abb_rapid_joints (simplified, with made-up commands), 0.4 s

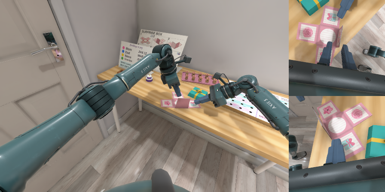R joints 54 39 -42 68 -83 76 -64, 589 -205 44, 17 71 -68, 97 -24 0, 0. L joints 74 -7 -51 46 -112 86 -43, 582 -98 103, 2 -46 -89, -100 -6 1, 24. Torso joints 275. Base. Camera 114 10 453, 76 9 -64, 12 -99 0
T_ROB_R: MoveAbsJ [53.7,38.8,-42.5,67.8,-82.5,75.9,-63.9], v10, fine, tool0;
T_ROB_R: g_MoveTo 0.0;
T_ROB_L: MoveAbsJ [74.3,-6.6,-50.7,46.2,-111.8,86.4,-43.1], v10, fine, tool0;
T_ROB_L: g_MoveTo 23.5;
Set_torso [275.1];
Set_base [0.0,0.0,0.0];

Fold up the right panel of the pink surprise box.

T_ROB_R: MoveAbsJ [50.7,38.8,-42.1,67.6,-83.0,71.7,-64.4], v60, fine, tool0;
T_ROB_R: g_MoveTo 0.4;
T_ROB_L: MoveAbsJ [73.5,-8.4,-51.9,46.9,-112.4,85.2,-40.8], v80, fine, tool0;
Set_base [0.0,0.1,0.0];
